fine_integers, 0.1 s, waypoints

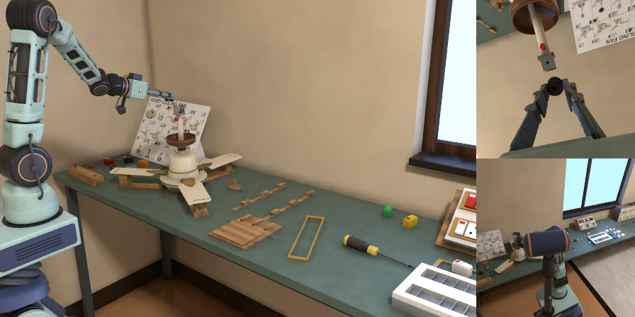R 631 156 381, 96 -2 -29, 3 100 2, 31. Base. Camera -428 -1174 689, 69 65 -31, 68 -74 -3
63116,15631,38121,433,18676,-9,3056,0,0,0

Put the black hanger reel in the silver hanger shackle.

66280,15142,38621,44,17889,4,2664,-2,12,1
